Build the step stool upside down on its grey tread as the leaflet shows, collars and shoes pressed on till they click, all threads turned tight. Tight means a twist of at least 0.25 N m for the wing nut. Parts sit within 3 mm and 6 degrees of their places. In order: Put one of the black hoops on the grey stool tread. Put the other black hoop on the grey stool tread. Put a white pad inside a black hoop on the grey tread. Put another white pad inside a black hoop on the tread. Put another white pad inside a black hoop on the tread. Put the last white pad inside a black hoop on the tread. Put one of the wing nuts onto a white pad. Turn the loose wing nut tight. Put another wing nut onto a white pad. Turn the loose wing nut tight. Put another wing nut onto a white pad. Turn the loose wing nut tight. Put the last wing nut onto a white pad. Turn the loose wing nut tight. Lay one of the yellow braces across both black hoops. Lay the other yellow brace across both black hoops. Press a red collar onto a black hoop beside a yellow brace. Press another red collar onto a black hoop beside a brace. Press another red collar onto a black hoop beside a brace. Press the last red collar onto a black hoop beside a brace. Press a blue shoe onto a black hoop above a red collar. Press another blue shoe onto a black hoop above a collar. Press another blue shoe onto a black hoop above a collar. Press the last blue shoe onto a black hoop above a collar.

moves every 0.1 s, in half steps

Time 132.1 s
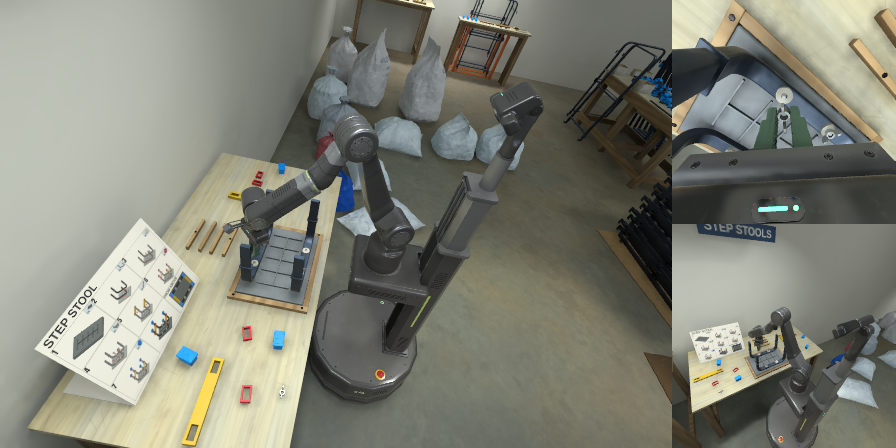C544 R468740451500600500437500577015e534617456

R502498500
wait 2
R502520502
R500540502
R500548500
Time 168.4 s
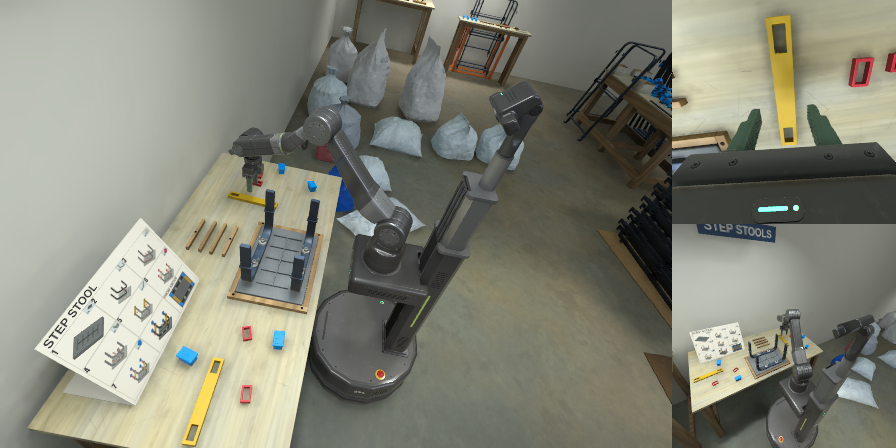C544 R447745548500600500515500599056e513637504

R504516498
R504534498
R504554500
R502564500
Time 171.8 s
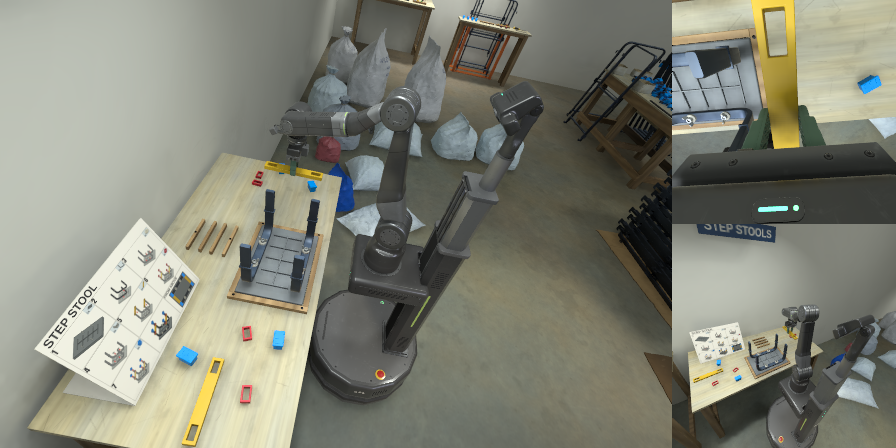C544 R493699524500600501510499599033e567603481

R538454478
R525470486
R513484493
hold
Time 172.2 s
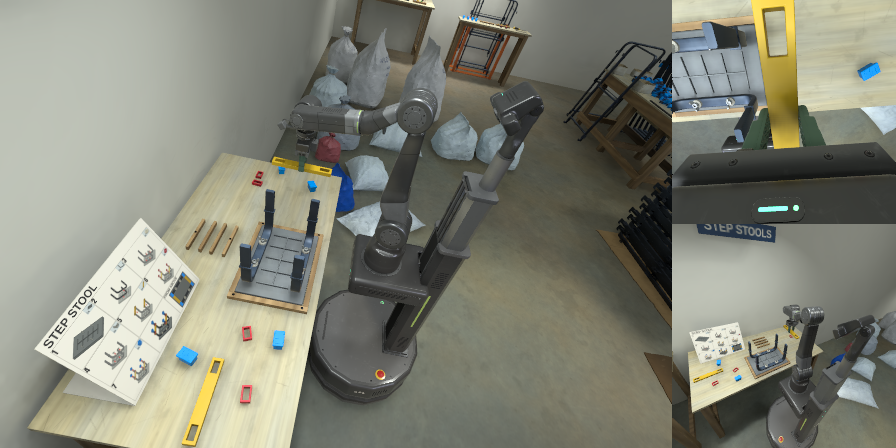C544 R499692521500600500510500600033e575602478

hold
hold
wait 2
R500500500
hold
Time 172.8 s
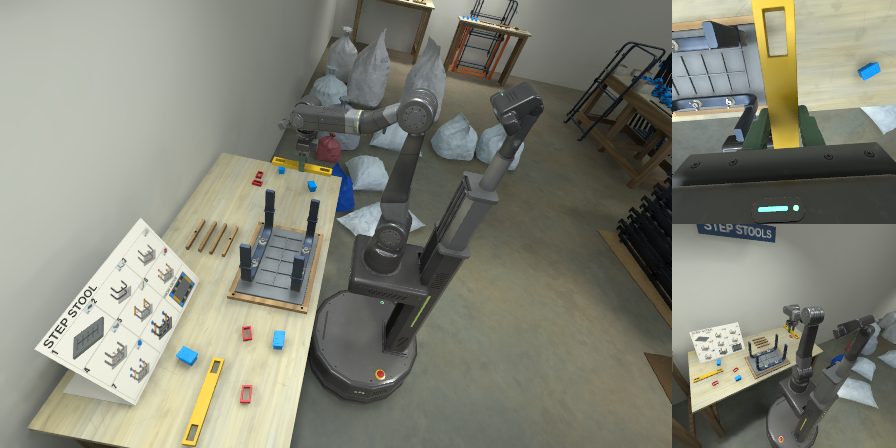C544 R499692521500600500510500600033e575602478

hold
hold
R496502476
R491508449
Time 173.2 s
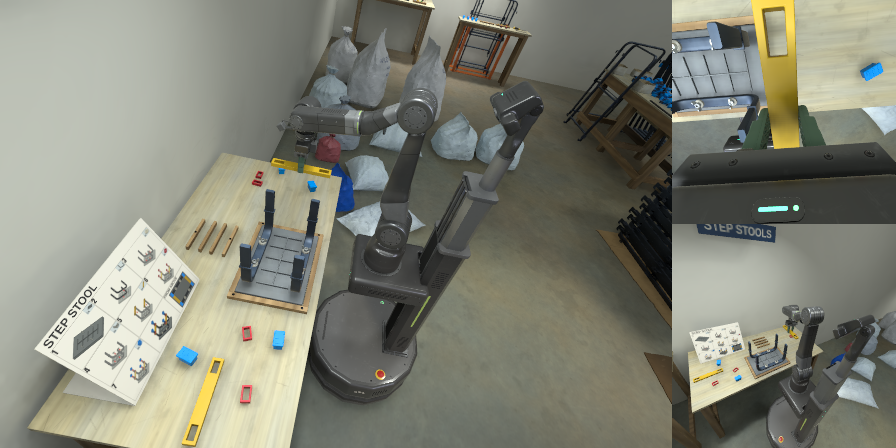C544 R498693517500600500510500600033e575602478

R486514421
R483520407
R484534417
R488546441
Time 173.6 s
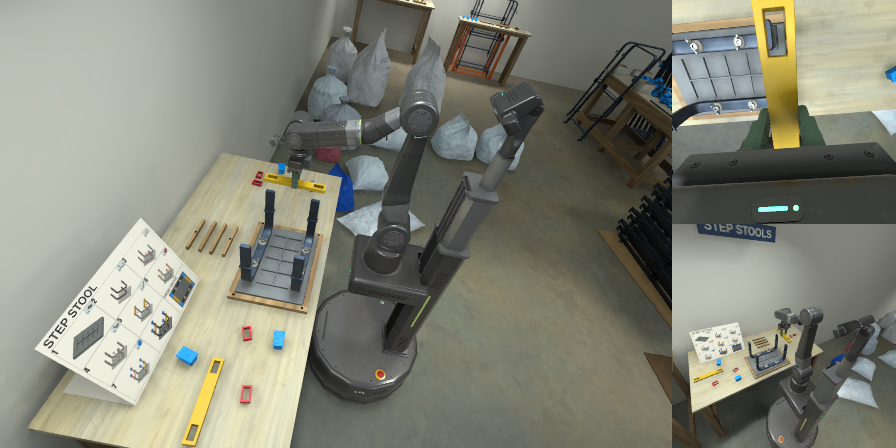C544 R495699500500600501510499600033e576602475

R495546470498502500500
R499538492
R500530500
R502528500
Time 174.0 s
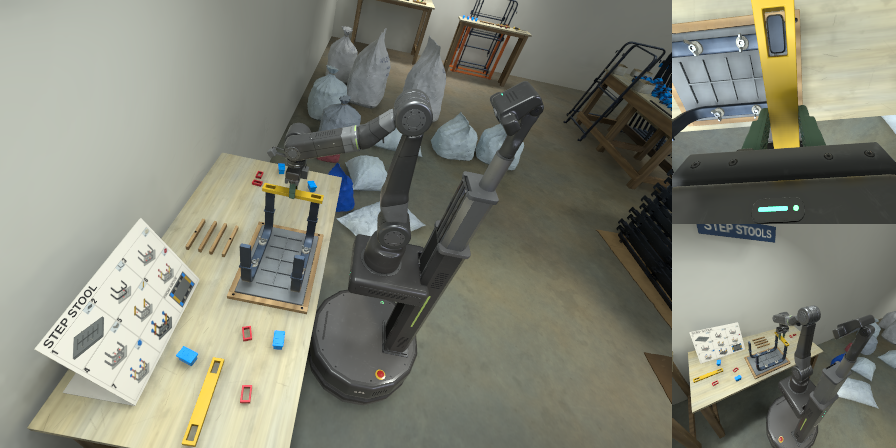C544 R494707498500600500511500599033e572602475

R502534500
R502544500
R502554500
R502562500
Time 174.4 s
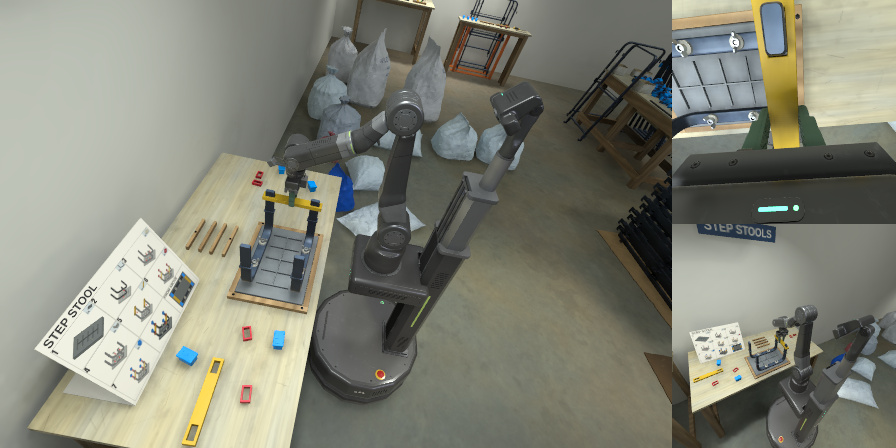C544 R495716497500600500511500599033e566603476

R500562500
R500558500
R502546500
R504530500
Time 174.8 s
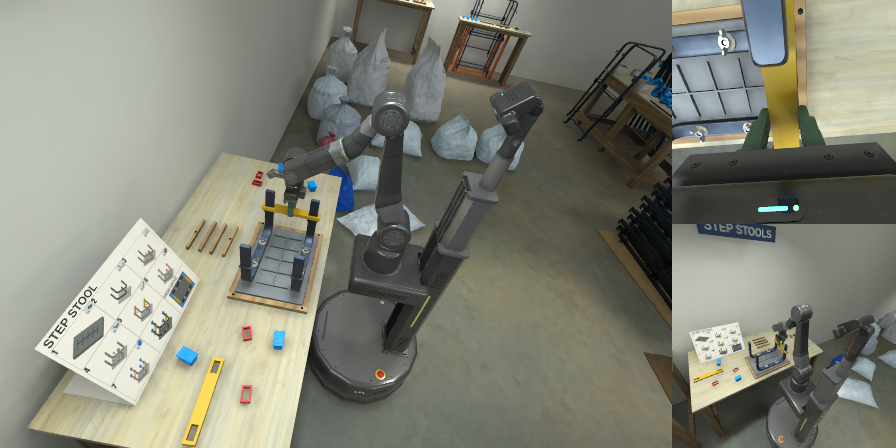C544 R494730498500600500511500599033e557605476

R502512500
hold
R502500500
hold
R502500500500500500523
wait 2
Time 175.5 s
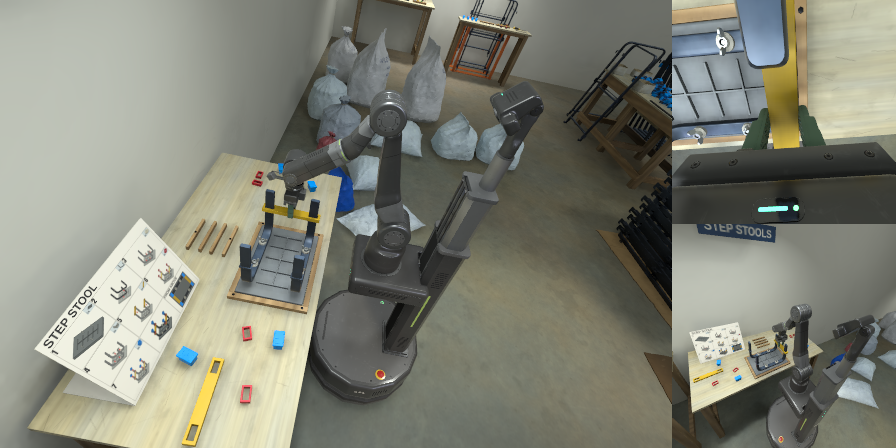C544 R495731498500600500511500599033e555606477

hold
hold
R500498500
R500494500
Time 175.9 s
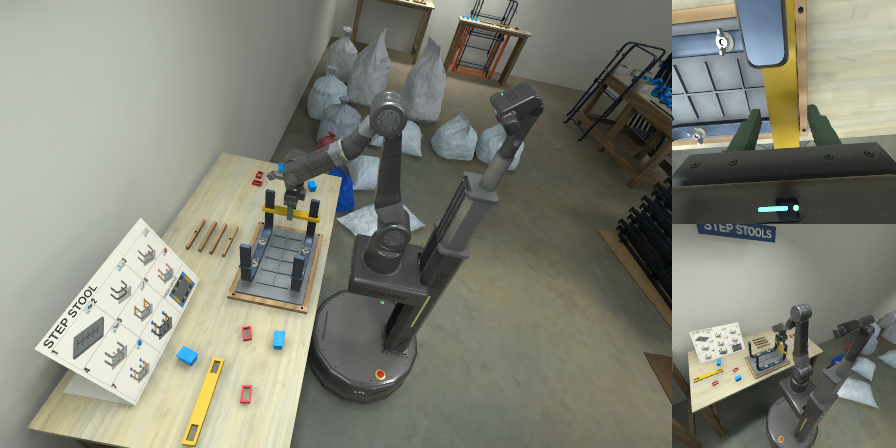C544 R495731498500600500511500599056e555606477

R500474500
R502448500
R502414500
R499392494
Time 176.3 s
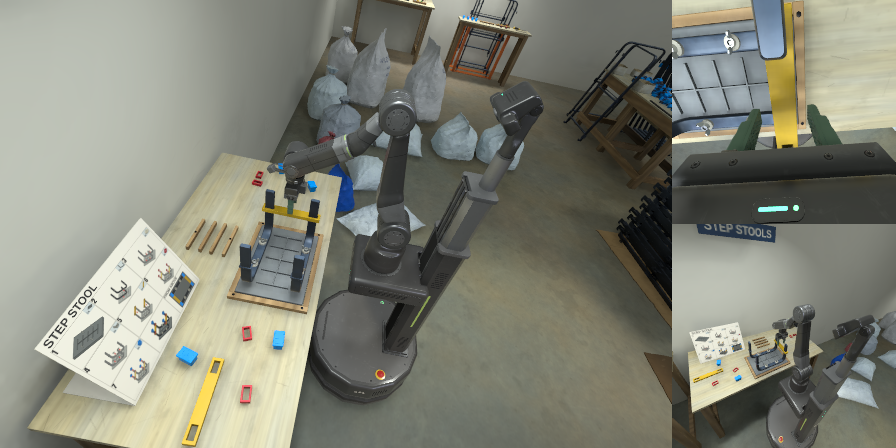C544 R494720498500600500511500599056e564604476

R493392471500506500500
R488406441500512500500
R481434411500516500500
R476460394500522500500
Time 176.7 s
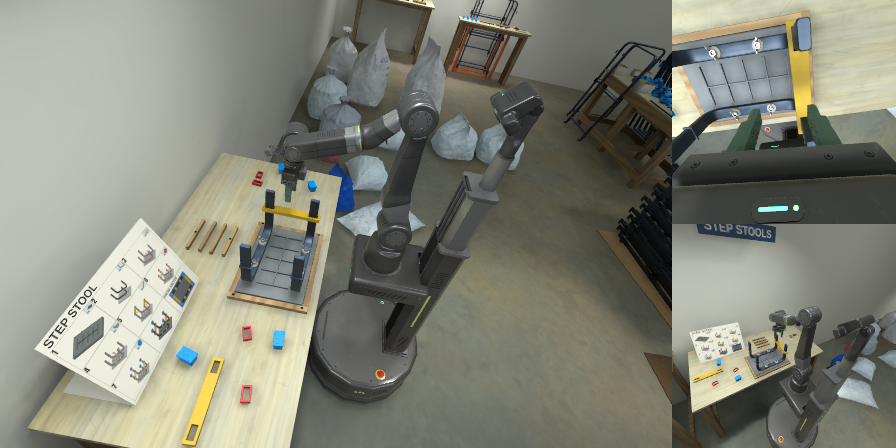C544 R492700486500600500518500598056e575602473

R473480384500526500500
R472492380498528500500
R472500380498530500500
R472506380498532500500
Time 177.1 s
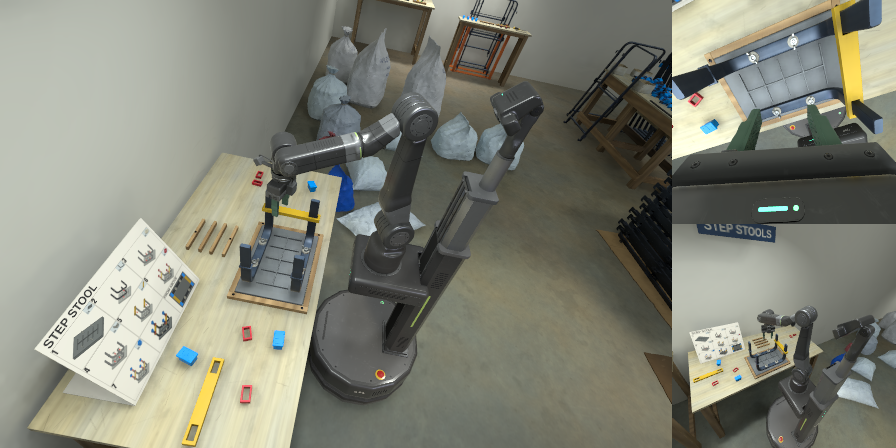C544 R487697464500600501535500594056e571602469

R472512378498534500500
R472514380498536500500
R472516380498538500500
R472518380498538500500
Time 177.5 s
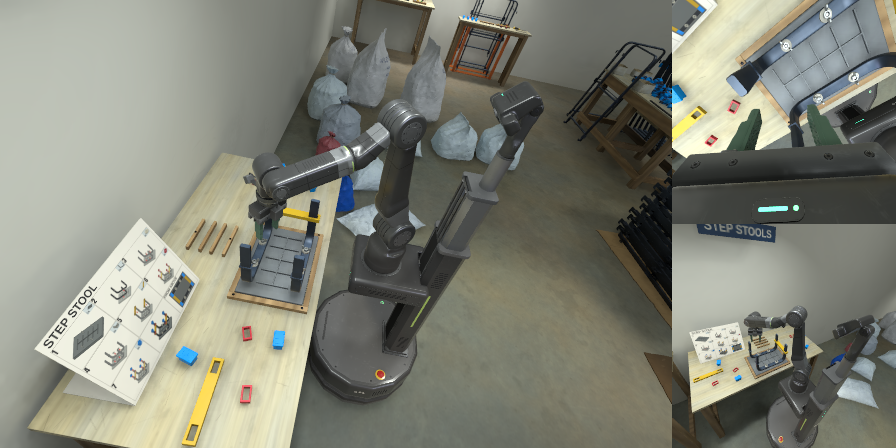C544 R480699435500600500561500579056e561605460

R473520382500538500500
R473522382500540500500
R473522382498540500500
R473522382498538500500
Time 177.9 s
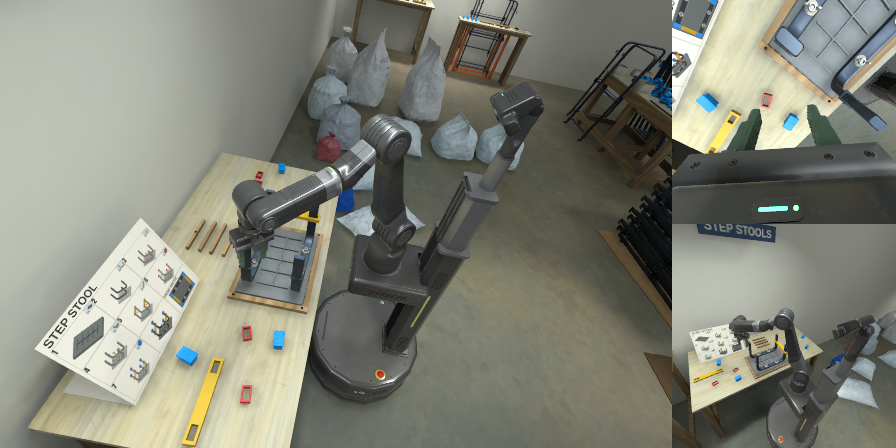C544 R474703409500600501581499558056e551611446

R475524384498538500500
R475528384498538502500
R473530386498536502500
R473532386498534500500
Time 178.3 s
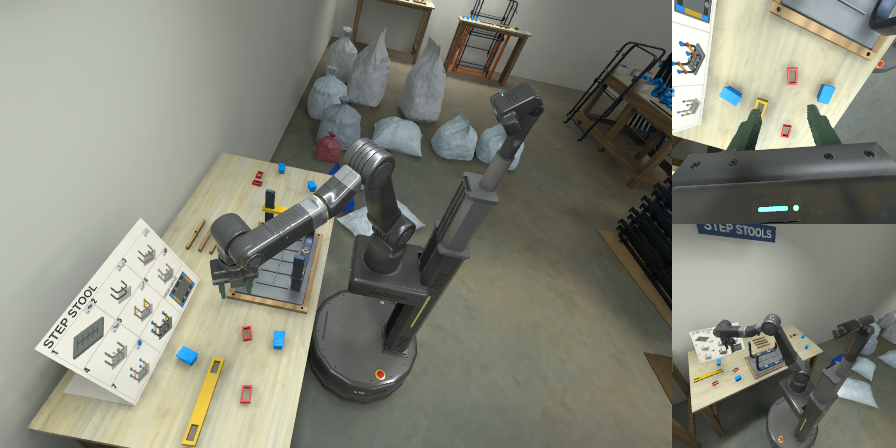C544 R468709383500600501594500533056e542622430

R475538388498532500500
R475542390500530500500
R476550394500528502500
R478558398498524502500
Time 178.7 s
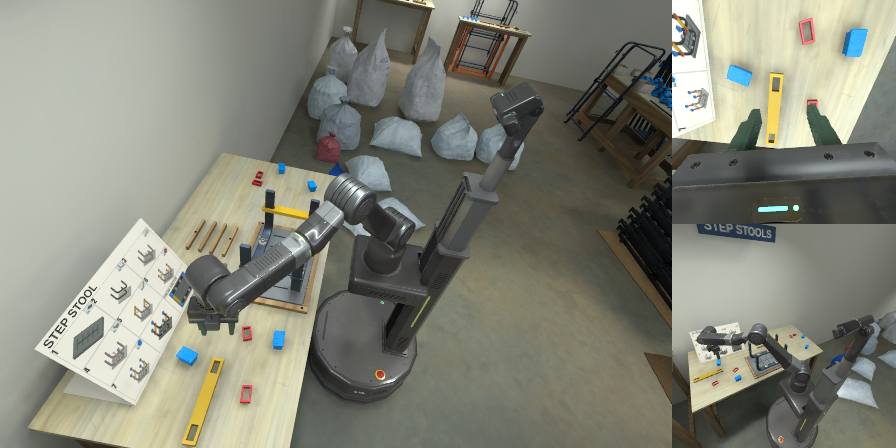C544 R462719359500600501599499510056e533638413

R479568408498520500500
R482578417498518500500
R486584439498514502500
R492580463498510502500
